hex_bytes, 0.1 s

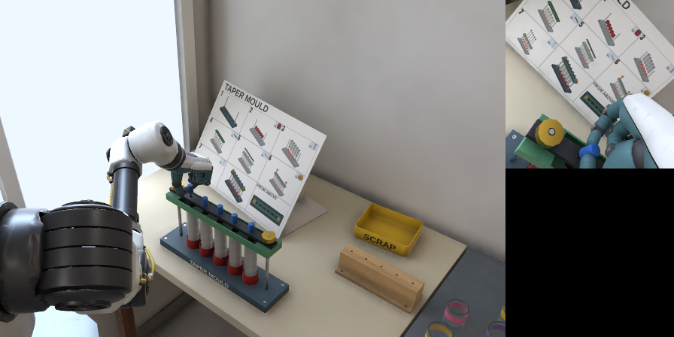R -134 763 1017, 3 100 0, 65 -2 76, 2, tips 18 34 106, 19 58 108, 6 45 63, -10 43 56, -22 42 51. Base. Camera 1729, 1 56 83, 100 -1 0

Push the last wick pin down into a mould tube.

805800835800800800FFF800800800800800800800800800800800800800800800800800800
